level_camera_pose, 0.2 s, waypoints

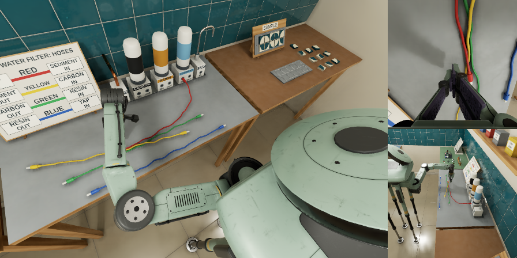R -257 715 396, -15 99 -7, 34 -1 -94, 0. Base. Camera 1616, 9 83 55, 99 -11 0
R436679349485599493534499406000 B500500500

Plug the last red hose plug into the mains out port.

R436679350485599494533499406000
